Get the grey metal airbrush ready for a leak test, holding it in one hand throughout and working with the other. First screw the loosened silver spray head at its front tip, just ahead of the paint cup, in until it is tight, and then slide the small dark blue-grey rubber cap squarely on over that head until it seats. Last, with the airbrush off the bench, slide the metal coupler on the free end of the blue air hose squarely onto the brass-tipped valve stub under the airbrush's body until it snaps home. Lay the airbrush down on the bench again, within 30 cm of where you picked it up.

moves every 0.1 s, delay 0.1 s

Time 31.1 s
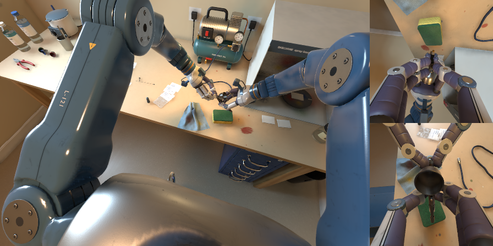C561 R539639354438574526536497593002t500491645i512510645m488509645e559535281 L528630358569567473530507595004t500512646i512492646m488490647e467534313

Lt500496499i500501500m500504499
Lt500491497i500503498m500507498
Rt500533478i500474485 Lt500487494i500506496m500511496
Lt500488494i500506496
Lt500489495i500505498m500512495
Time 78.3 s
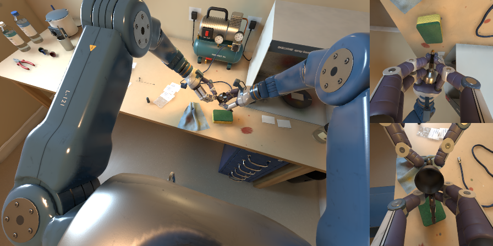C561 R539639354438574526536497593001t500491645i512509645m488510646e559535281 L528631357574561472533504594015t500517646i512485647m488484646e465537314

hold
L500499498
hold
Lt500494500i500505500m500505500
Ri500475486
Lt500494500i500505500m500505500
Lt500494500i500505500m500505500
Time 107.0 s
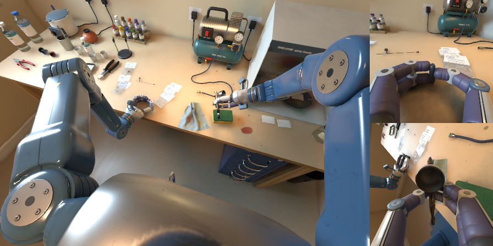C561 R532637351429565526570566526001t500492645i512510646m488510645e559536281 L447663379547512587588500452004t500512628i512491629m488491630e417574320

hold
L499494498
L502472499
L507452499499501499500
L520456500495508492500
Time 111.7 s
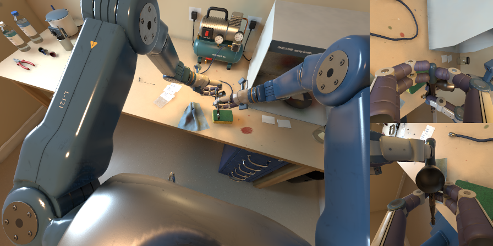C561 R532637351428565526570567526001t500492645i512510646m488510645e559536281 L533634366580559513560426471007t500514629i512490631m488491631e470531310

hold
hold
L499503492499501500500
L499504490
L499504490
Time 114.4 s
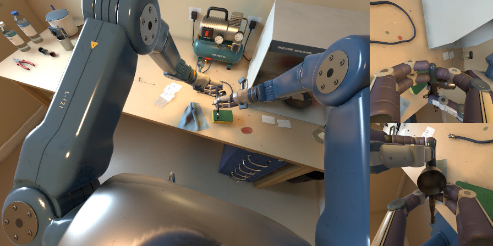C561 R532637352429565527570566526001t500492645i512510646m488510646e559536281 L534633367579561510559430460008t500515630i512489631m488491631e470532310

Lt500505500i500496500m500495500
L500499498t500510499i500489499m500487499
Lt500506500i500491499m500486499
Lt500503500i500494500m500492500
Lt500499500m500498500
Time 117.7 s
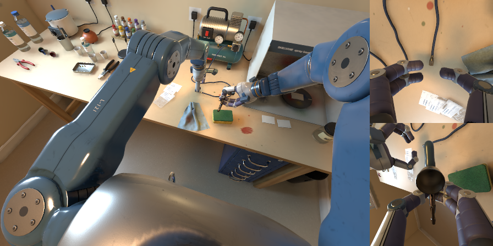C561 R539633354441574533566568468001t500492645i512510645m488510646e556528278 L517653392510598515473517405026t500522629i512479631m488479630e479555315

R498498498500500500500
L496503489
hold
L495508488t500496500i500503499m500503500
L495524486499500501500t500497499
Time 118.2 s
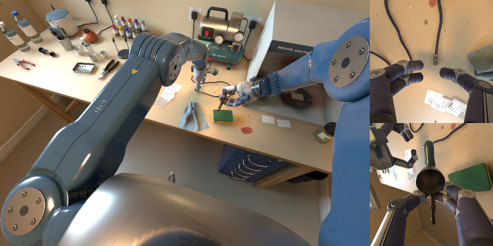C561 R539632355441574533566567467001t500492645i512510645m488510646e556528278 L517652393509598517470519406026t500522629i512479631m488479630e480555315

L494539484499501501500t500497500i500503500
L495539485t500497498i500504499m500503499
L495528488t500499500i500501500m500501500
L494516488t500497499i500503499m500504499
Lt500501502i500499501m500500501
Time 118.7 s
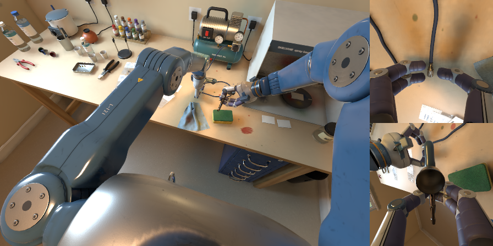C561 R539632354441574533566567467001t500492645i512510645m488510646e556528277 L517667393509598517470519407018t500518628i512483630m488483630e480566316

L494504485t500501501
hold
Li500499500
hold
hold
hold
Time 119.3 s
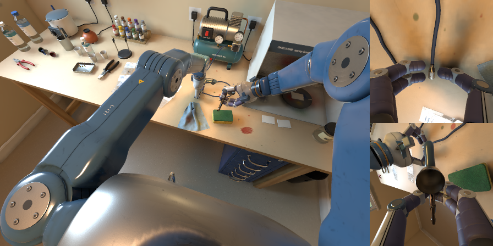C561 R539632354441574533566568467001t500492645i512510645m488510646e556528278 L517666393509598518470520407019t500519629i512482631m488483631e480566316

hold
L494506484497500502500
L494508484
L493509484
L492509484
hold
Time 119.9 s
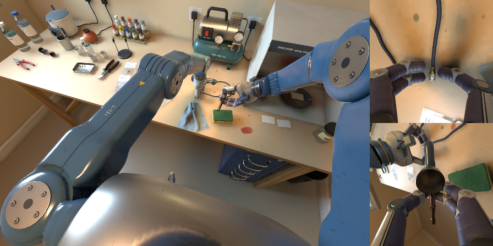C561 R539632354441574533566568467001t500492645i512510645m488510646e556528278 L518667394508598518470520407018t500518629i512482631m488483631e480568316

hold
Lt500495501i500505500m500505500
hold
Li500505500m500505500
Lt500497500i500505500m500505500
Lt500497500i500505500m500505500
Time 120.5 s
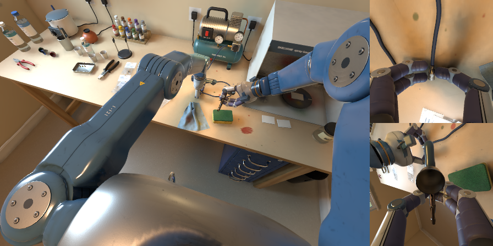C561 R539632355441574533566568467001t500492645i512510645m488510646e556528278 L518667394508598518470520407009t500514630i512487631m488488631e480568316

L493508483t500502500i500505500m500501500
Li500505500
L492509483i500505500m500499499
Lt500496498i500502498m500504498
L492509483i500502498
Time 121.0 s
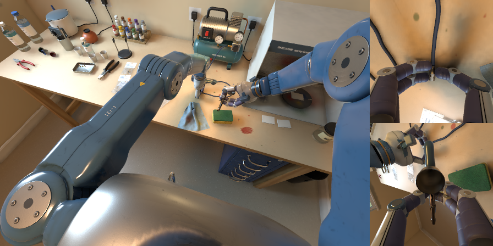C561 R539632355441574533566568467001t500492645i512510645m488510646e556528278 L518668394509598518470520407006t500515629i512494631m488489631e480569316

hold
L492509482i500501499
L492509482t500496499i500502499
Lm500504499
Rt500532478i500474485
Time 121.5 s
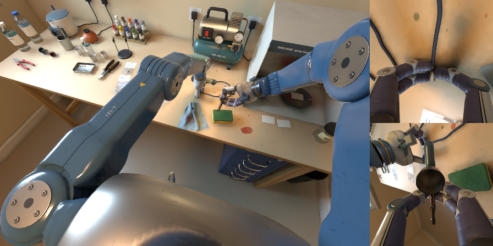C561 R539632355441574533566568467001t500492645i512510645m488510646e556528278 L518668394509598518470520407004t500513628i512493630m488490630e480570316

Lt500495498i500503498m500505498
hold
Lt500494497i500504498m500506497
hold
Lt500493497i500505498
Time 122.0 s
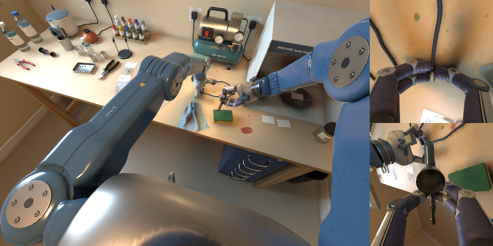C561 R539632355441574533566568467001t500492645i512510645m488510646e556528278 L518668394509598518470520407004t500513629i512493630m488490630e480570316

hold
Lt500492496i500506497m500507496
hold
Lt500491495i500507496m500508496
hold
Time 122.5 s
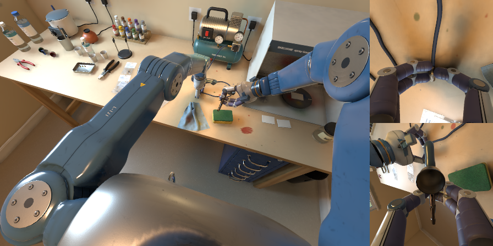C561 R539632355441574533566568467001t500492645i512510645m488510646e556528278 L518668394509598518470520407003t500513629i512493630m488491630e480570316

Lt500490495i500507496m500509496
hold
Lt500489493i500508495m500510495
L492506482
L493487484t500488493i500509495m500511495
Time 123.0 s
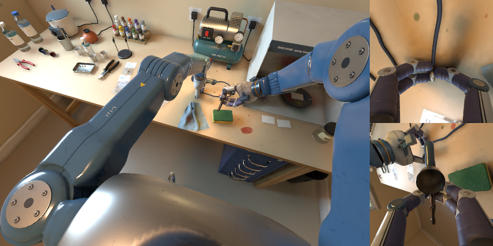C561 R539632355441574533566568467001t500492645i512510645m488510646e556528278 L518668394509598518470520407003t500512629i512494630m488491630e480570316

L494463486498500501500
L495453484498498500500t500486492i500510495m500511494
L496454479496495499500
L496467477493488497500t500485490i500511493m500512493
L496486478489479495500
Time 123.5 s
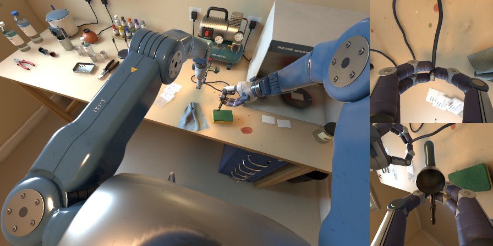C561 R539632355441574533566568467001t500492645i512510645m488510646e556528278 L519644393510598518476520405002t500512630i512494630m488491630e480547313

L495501480486473494500t500484489i500512492m500514492
L496503481485471493500
L496503479486471494500
L496504478485471495500t500483488i500513492m500515492
L498504478485472495500
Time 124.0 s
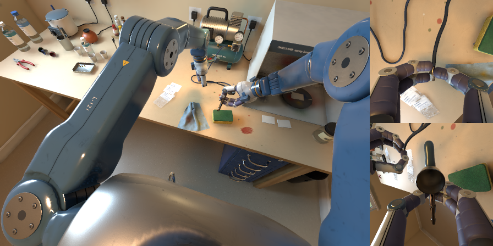C561 R539632354441574533566567467001t500492645i512510645m488510646e556528278 L519642386517598503529498404002t500512630i512494630m488491631e477547314

L498505478485471496500t500482487i500514491m500516491
L498505478485471497500
L499504479484472497500t500481486i500515491m500517490
L500503480484473497500
L499504480483472498500t500480485i500515490m500517489
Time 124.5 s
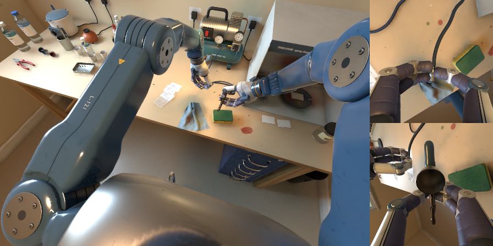C561 R539632354441574533566568467001t500492645i512510645m488510646e556528278 L520642379526596490569474432002t500512630i512495630m488491631e475547315

L500504480483472498500t500479484i500516489m500518489
L500503481483472499500
L501502482482473499500
L501502482482474499500t500478483i500517488m500519488
L501502484482474500500
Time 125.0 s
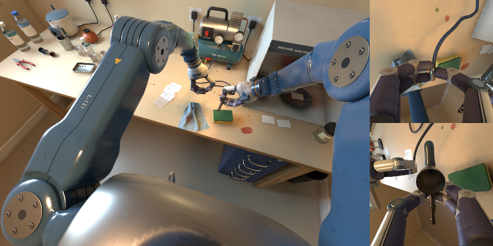C561 R539632355441574533566568467001t500492645i512510645m488510646e556528278 L521644372539589477591458494002t500512630i512495631m488492631e472548316

L502501486482474500500
L502501486481474500500
L502501486480474500500t500477482i500518487m500520487
L502500488480475500500
L502500489480475501500
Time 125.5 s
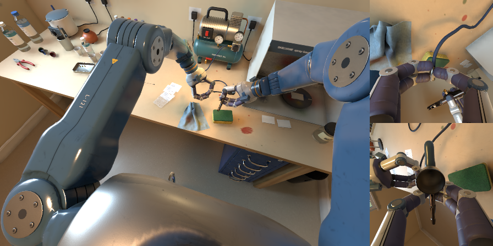C561 R539632354441574533566568467001t500492645i512510645m488510646e556528278 L523645366552579469579468552001t500512630i512495631m488491631e469549318

L502500490479476501500
L502500490478477501500
L504499489480479501500
L507499486482481501500
L511498484488487500500
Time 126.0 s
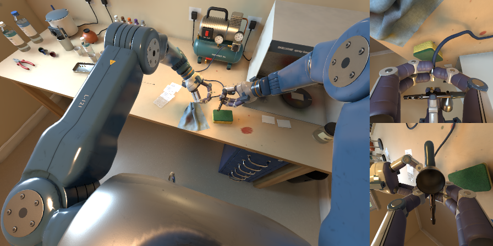C561 R539632354441574533566567467001t500492645i512510645m488510646e556528278 L526645361565568466548498588001t500512630i512495631m488491631e468551319

L516495485
L514494489
L507496493500500500500
hold
hold
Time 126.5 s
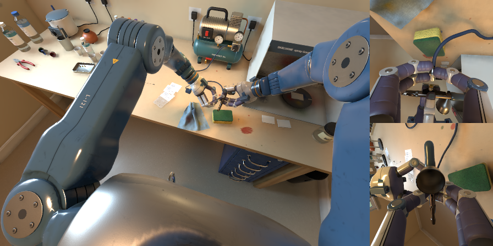C561 R539632355441574533566568467001t500492645i512510645m488510646e556528278 L531644357567565466541505591001t500512630i512495631m488491631e470549317

hold
hold
L502496497500499500500
L503493497499498501500
L504492496
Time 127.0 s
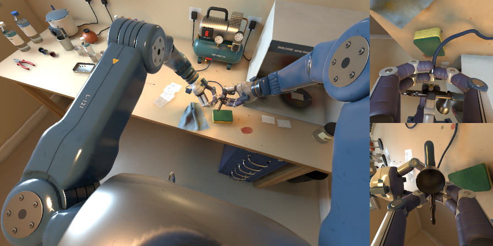C561 R539632354441574533566568467001t500492645i512510645m488510646e556528278 L532643357567566466540506591001t500512630i512495631m488491631e471548316

L504492496
L504492495500500500500
L503493495
L503494496
hold
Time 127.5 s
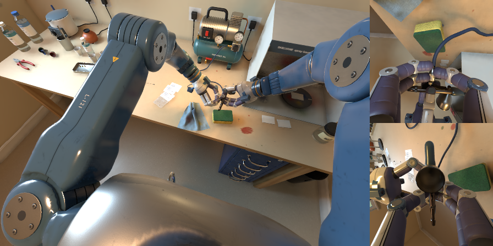C561 R539632354441574534566568467001t500492645i512510645m488510645e556528277 L534641356567566466539507592001t500512630i512495631m488491631e472546315

hold
hold
L499498498
L498499498
L498499498500500500500
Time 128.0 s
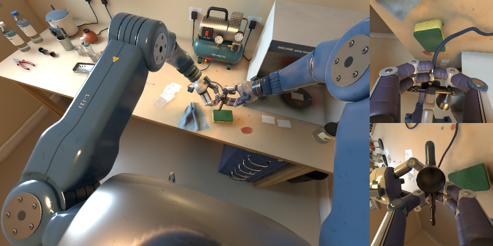C561 R539632354441574533566568467001t500492645i512510645m488510646e556528277 L534641356567566466539507592001t500512630i512495631m488491631e472546316

hold
R498500497
hold
hold
hold
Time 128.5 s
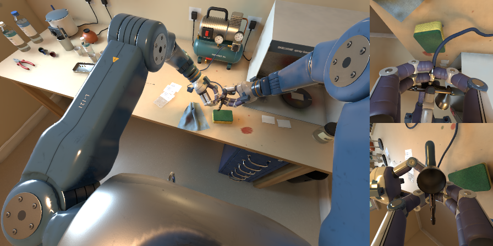C561 R539632354441574533566568467001t500492645i512510645m488510646e556528278 L533641356567566466539507592001t500512630i512495631m488491631e472546316

hold
hold
L499497498
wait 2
L499497498
hold
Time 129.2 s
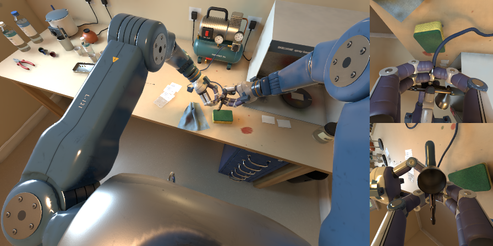C561 R539632354441574534566568467001t500492645i512510645m488510646e556528278 L533641356567566466540507592001t500512630i512495631m488491632e472546316

hold
L498497497
hold
L499497498
hold
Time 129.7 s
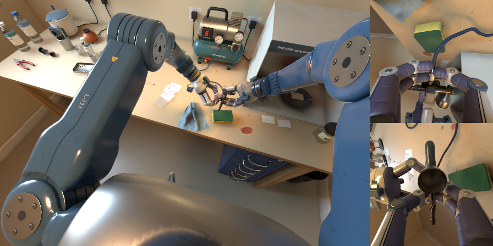C561 R539632354441574534566568467001t500492645i512510645m488510646e556528278 L533641356567566466539507592001t500512631i512495631m488491632e472546316

hold
L499497498
hold
hold
L498496498
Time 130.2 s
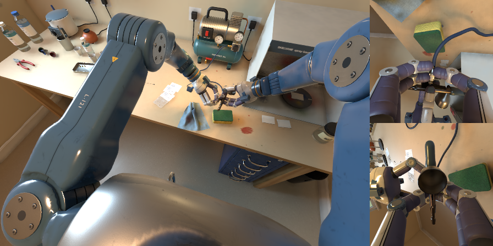C561 R539632355441573534566568467001t500492645i512510645m488510646e556528278 L533641356567566466540507592001t500511631i512495631m488491632e472546316

hold
hold
hold
L500498497
L501499496
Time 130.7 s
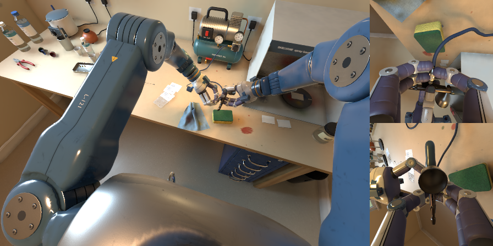C561 R539632355441573534566568467001t500492645i512510645m488510646e556528278 L533641356567566466539507592001t500511631i512495631m488491632e472546316

hold
Ri500474485m500473484
hold
hold
L500498496
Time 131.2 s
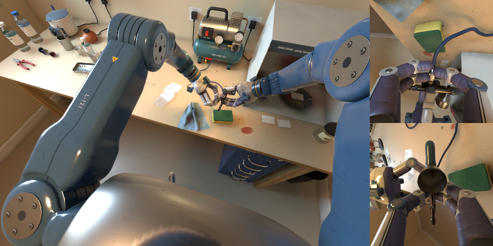C561 R539632354441574534566568467001t500492645i512510645m488510646e556528278 L533641356567566466540507592001t500511631i512495631m488491632e472546316

hold
L500498496
hold
hold
L498500497
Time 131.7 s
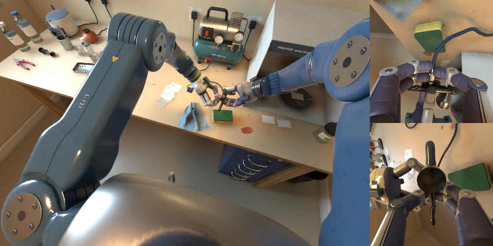C561 R539632354441574533566568467001t500492645i512510645m488510645e556528278 L533641356567566466539507592001t500511631i512495631m488491632e472546316

L497502498
L497502498
L498500498
hold
hold
L500496496500499501500
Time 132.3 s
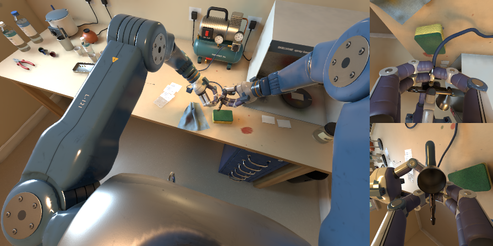C561 R539633354441574533566567467001t500492645i512510645m488510646e556528278 L533642356567566466540507592001t500511631i512495631m488491632e472547316

L501494496500499502500
L503494496
L503495495
L503495496
hold
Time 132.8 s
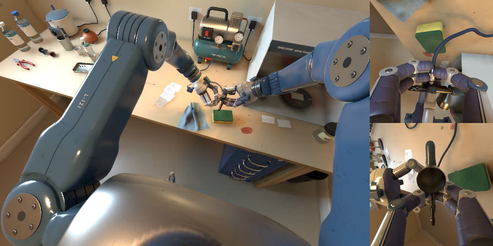C561 R539632354441574534566568467001t500492645i512510645m488510645e557528277 L533641355566567467538508592001t500511631i512495631m488491632e472545315

L501497497
hold
hold
L503495496499499499500
L505493495498499498500
hold
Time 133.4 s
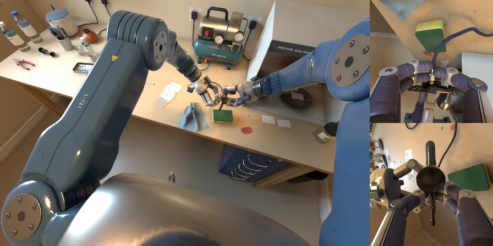C561 R540631354441574534566567467001t500492645i512510645m488510645e557527277 L534640355567566466538509592001t500511631i512495631m488491632e473545315

hold
hold
L501497497500500498500
L500499497499499498500
L499500497499499498500
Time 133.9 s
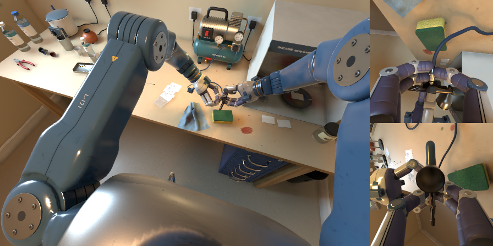C561 R540632354441574534566567467001t500492645i512511645m488510645e557528277 L534640355568565466537510592001t500511631i512495631m488491632e472546316

L498501497499499498500
hold
hold
hold
L499500498
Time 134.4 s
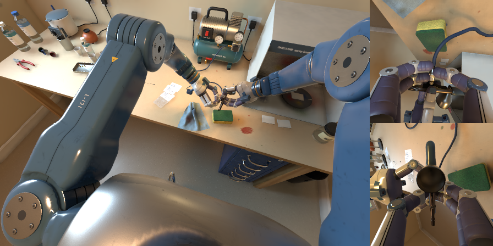C561 R539632354441574533566567467001t500492645i512511645m488510645e556528278 L533641355570563466536510593001t500511631i512495631m488491632e471546316

L497501498
L497501498
hold
hold
hold
L499497498501501501500
